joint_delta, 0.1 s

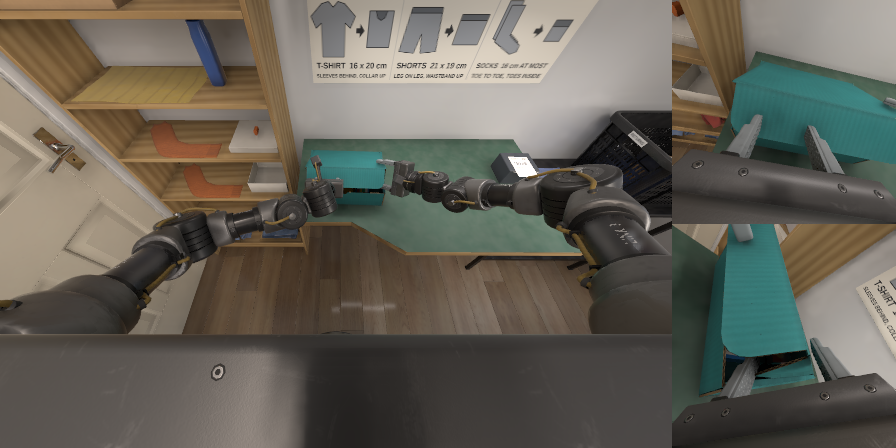R joints 71 33 -119 72 21 3 18, 709 -155 130, 64 68 -36, 51 -3 86, 71. L joints 50 15 -80 92 10 -74 69, 649 30 153, 83 -4 -56, -5 -100 1, 60. Torso joints 828. Base. Head 0 57. Camera 120 0 710, 54 0 -84, 0 -100 0

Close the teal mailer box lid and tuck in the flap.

R500498501495499503502499 L508494492515506472499500
